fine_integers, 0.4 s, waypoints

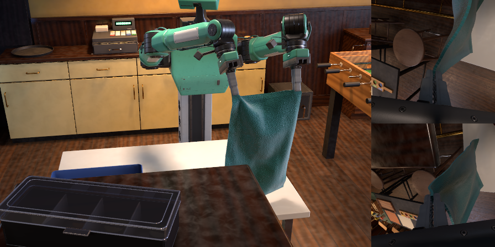R 850 -39 460, 49 13 -86, -87 3 -49, 3. L 850 171 460, 42 -4 -91, -91 -1 -42, 3. Base. Camera 2127 -396 954, -90 14 -42, 16 99 -1
84989,-3919,46021,-18797,18792,-3721,306,84972,17128,45953,-19978,20018,-4861,271,0,0,0

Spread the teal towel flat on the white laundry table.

84871,-3947,45895,-18800,18781,-3730,477,84953,17160,45975,-19976,20005,-4862,476,2,3,6
